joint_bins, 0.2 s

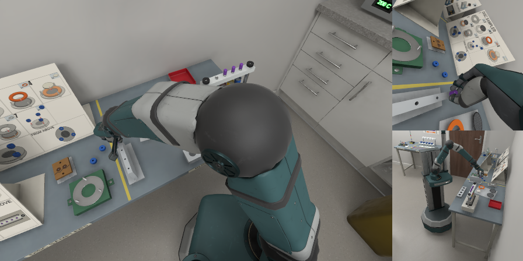R joints -71 25 107 10 -18, 245 553 883, 19 -2 -98, 9 100 0, 6, tips 15 35 124, 24 56 126, 6 57 125. Torso joints 525. Base. Camera 7 190 1462, 51 13 -85, 25 -97 0

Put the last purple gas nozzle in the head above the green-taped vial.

128 121 124 139 128 0 128 128 128 128 128 128 128 128 128 128 128 128 128
